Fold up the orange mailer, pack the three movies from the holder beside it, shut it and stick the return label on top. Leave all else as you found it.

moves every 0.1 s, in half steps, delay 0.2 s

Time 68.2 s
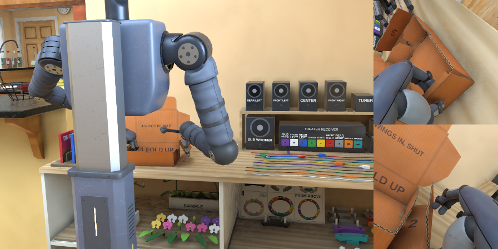C510 R494597676497586551510450586062t501508622i524586625m506584625r490541566l479539559e526574557 L428608690501598522402496521003t516459621i523440624m506441624r490457556l478458551e354527638

R483512523462446491500t506504500i500498500m500498500
R492514518462442491500t498509500i499496500m500496500
R492516515462442491500t496521498i499490500m500491499r500500497l500500498e546418596
R492524512465438488500t498532493i498483498m501485497l501500497e508436584
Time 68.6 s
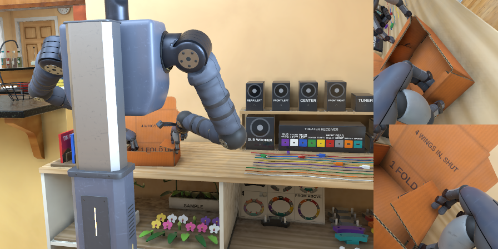C510 R484598681493595531476468592062t520509625i524587626m506584625r490541566l479539559e539563577 L428608690501598522402496520003t516459621i523440624m506441624r490457556l478458551e354527638

R488532508468430485500t500529493i499483498m501485499r500500497e483448577
R491532505480424486500t499490501i501499500m501500503r500500503l500500502e468460569
R493534504496422487500t500486502i501506501m500503504r500500502l500500502
R496542501509428484500t500490502i501505501m500502504r500500502 Lm500505499
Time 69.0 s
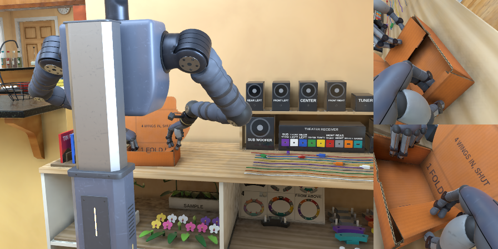C510 R482599683494600506434491575029t515529622i523570624m506574622r490540563l479539557e544548596 L428608690501598522402496521003t516459621i523440624m506441624r490457556l478458551e354527638

R500538500516438475500t500495501m500499502r500500501l500500501 Lt503479490i498513495m500511494
R504532499516456473500t500503500i500499500m500499500
R504524499513478478500t500509499i500497500m500497499r500500499l501500500
R507516499509494486500t500510499i500497500m500497499r500500498l501500498
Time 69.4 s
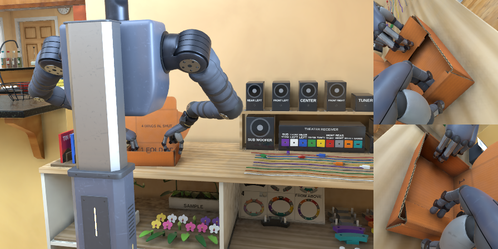C510 R481605683504599510405501531043t515517624i524574625m506576626r490540565l479539559e537544604 L428608690501598522402497521003t516459621i523440624m506441624r490457556l478458551e354527638

R507508499i500497500m500497499r500500497 Lt502477489i499511496m499509496
R508502500501502499500t500505499i500496499m500497499l500500498
R510502499500502497500m500497500
R507500499499502496500m500497500
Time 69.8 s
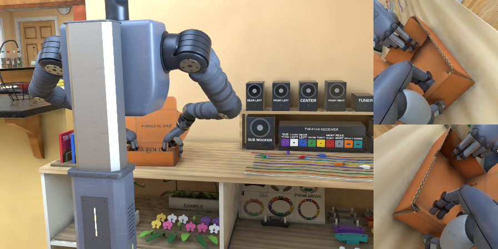C510 R482608683514597518403510522032t515526624i524573625m506573625r490540564l479539558e537544604 L428608690501598522402496521003t516460622i522441624m506442623r490457556l478458551e354527638

R506498500499502496500t500501500i499496500
R506498500499500499500t500501500m500497499
R507498502500498506500
R511500501502498514500t500502500i500495499
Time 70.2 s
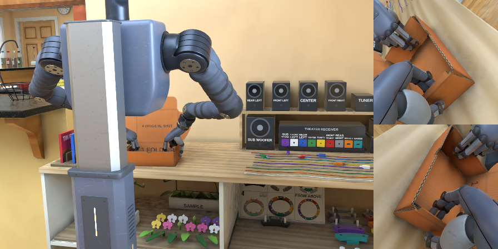C510 R484608682516597518404512523028t515529623i524572625m506572625r490540563l479539557e538544604 L429608690501598522402497521003t516460621i522441624m506442623r490457556l478458551e354527638

R514500501504496526500m500497499
R516500499508494533500
R518502500508492536500m500496499
R518504500507492534500t500501500i499495499r500501499
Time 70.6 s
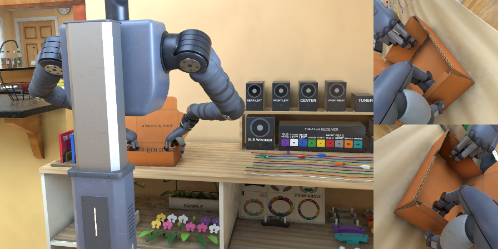C510 R484607682506598520402502521026t515530623i524571625m506572625r490540563l479539557e539546601 L429608690501598522402497521003t516460621i522441624m506442623r490457556l478458551e354527638

R520504501507494534500t500502499i499494499l500500499
R517504501506496527500t500503499m500495499l500501499
R514504501503498516500t500504499i499493499r500500499l500501499
Rt500504500i499492499m499493499r500500499
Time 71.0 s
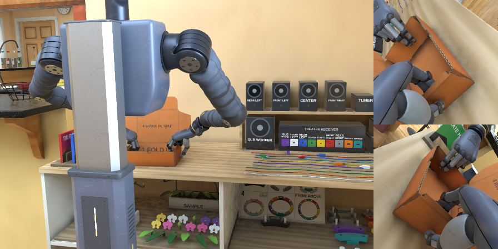C510 R486607682480595525404476515025t516532623i524572625m507572625r490541562l479539557e540551596 L429608690501598522402497521003t516459621i523441624m506442623r490457556l478458551e354527638

Rt500504499m499493498l501500499
Rt500505499i499490498m499491498r500500499
Rt501506498i499489497m500490497r500500499
Rt501506499r500500499l500500499
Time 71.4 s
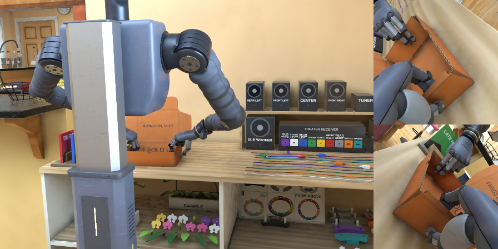C510 R487608682473593526406469513020t516536622i524571626m506571626r490541561l478540556e539552595 L429608690502598522402497521003t516459621i523440624m506441623r490457556l478458551e355527638

Rt501505499i499489498m500490497r500500499
Rt500505499i499489498
Rt500506497i499488497m499489496r500500499
Rt501508497i499487497m499488496r500501498l500500499
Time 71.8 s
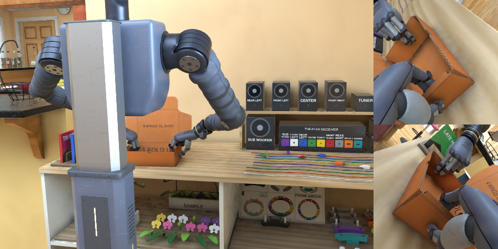C510 R486608682473593526406469513013t516541621i524569625m506569625r490541561l479540555e539552595 L429608690502598522402497521003t516459621i523440624m506441623r490457556l478458551e355527638

Rt501509497
Rt501510496i498487496l500501499
Rt501511495i498487496m500488495
Rt501512495l500501499
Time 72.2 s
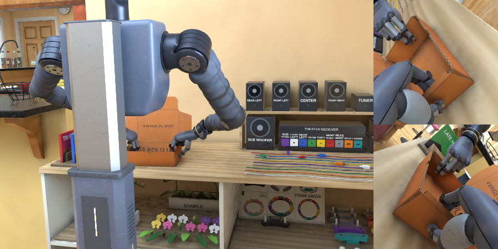C510 R486608682473593526406469513009t516542621i524566626m506567625r490542559l478540554e539552595 L430608690502598521402497521003t516459621i523440624m506441623r490457556l478458551e355527638

Rt502513495i498486496m500487495r500500498
Rt502513494i498486495
R510500502t502514493i498485495m499487494
R511500503t502515493m499486494l501500499
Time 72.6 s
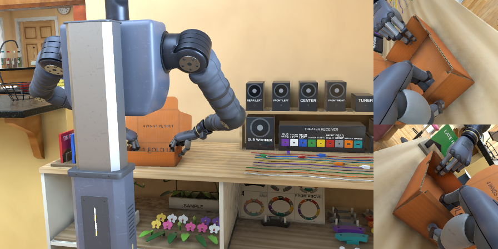C510 R487608682473593526406469513008t516543621i524565626m507566625r490543559l478541553e539552595 L430608690502598522402497521003t516459621i523440624m506441623r490457556l478458551e355527638

R513500502t502515493i498484495
R514500501t502516492i498484494m499485493r499500498
R515500502500500503500 Lt501479490i499513495
R515500502
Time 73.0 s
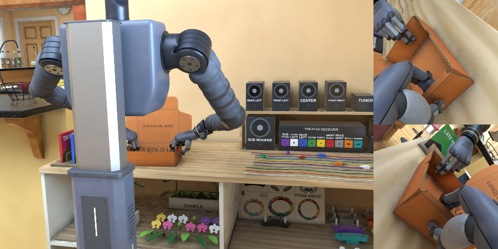C510 R487608682473593526406469513007t516544620i524565626m507566625r490542558l479541552e539552595 L430608690502598521402497521003t516459621i523440624m506441624r490457556l478458551e355527638

Rt502514493r500501499l500501499
R513498502i497484494m499485493
hold
hold
